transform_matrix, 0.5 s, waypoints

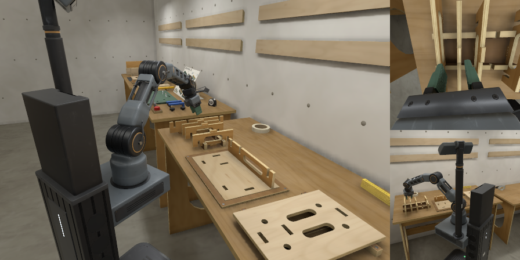R 645 118 152, 33 -15 -93, -38 -92 1, 40. Base. Camera -435 -729 563, 73 58 -36, 62 -78 0
matrix: 0.863 -0.382 0.331 0.645 -0.353 -0.924 -0.147 0.118 0.362 0.010 -0.932 0.152; gripper: 0.040
base: 0.000 0.000 0.000

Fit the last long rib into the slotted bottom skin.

matrix: 0.797 -0.514 0.317 0.672 -0.476 -0.858 -0.194 0.161 0.372 0.004 -0.928 0.129
